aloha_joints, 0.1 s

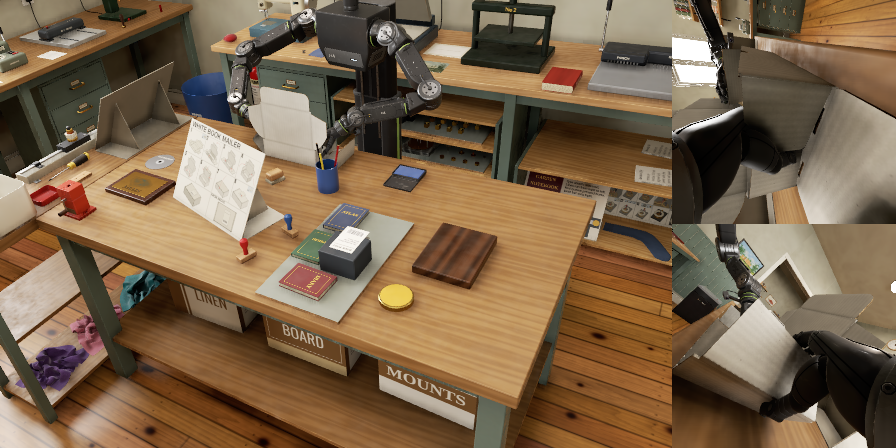R joints 61 47 -86 81 -14 42 70, 532 -93 78, 16 62 -77, 8 76 64, 81, tips 12 0 104, 20 106 95, 3 111 100, -13 107 95, -29 99 77. L joints 31 56 -59 113 44 -27 -40, 500 150 24, 66 2 -75, -10 99 -6, 0, tips 13 -32 104, 18 -42 105, 4 -42 104, -10 -39 102, -23 -40 91. Torso joints 770. Base. Camera 2039 1520 1155, -62 -53 -58, -61 79 -7
[0.534, 0.979, -1.023, 1.980, 0.761, -0.477, -0.698, 0.00, 0.013, -0.032, 0.104, 0.018, -0.042, 0.105, 0.004, -0.042, 0.104, -0.010, -0.039, 0.102, -0.023, -0.040, 0.091, 1.073, 0.825, -1.510, 1.414, -0.253, 0.735, 1.227, 1.00, 0.012, 0.000, 0.104, 0.020, 0.106, 0.095, 0.003, 0.111, 0.100, -0.013, 0.107, 0.095, -0.029, 0.099, 0.077, 0.770, 0.000, 0.000, 0.000]

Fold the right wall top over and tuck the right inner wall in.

[0.533, 0.976, -1.026, 1.970, 0.761, -0.468, -0.704, 0.00, 0.016, -0.060, 0.090, 0.015, -0.019, 0.092, 0.004, -0.037, 0.101, -0.010, -0.036, 0.100, -0.023, -0.040, 0.092, 1.110, 0.764, -1.532, 1.411, -0.274, 0.758, 1.262, 1.00, 0.012, 0.003, 0.104, 0.020, 0.105, 0.095, 0.003, 0.111, 0.100, -0.012, 0.107, 0.095, -0.028, 0.098, 0.078, 0.769, 0.000, 0.000, 0.000]
